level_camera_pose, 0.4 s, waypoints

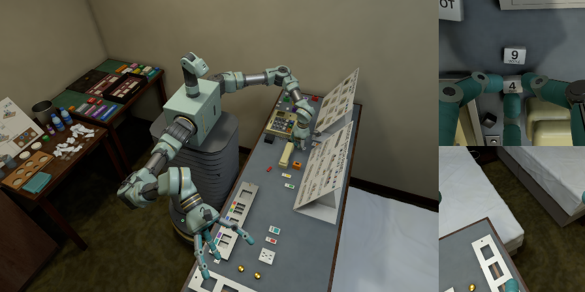R -28 745 316, 51 49 -71, -84 44 -31, 142, tips 0 -82 147, 71 41 147, -71 41 147. L 382 1161 1117, 0 100 0, 7 0 -100, 15, tips 0 19 145, 14 -10 145, -9 -5 143. Base. Camera 1182, -4 71 70, 100 6 0
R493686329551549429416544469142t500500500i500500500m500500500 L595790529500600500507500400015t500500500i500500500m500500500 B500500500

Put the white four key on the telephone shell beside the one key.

L593774539500600500508500400000t500494498i495507497m501501499
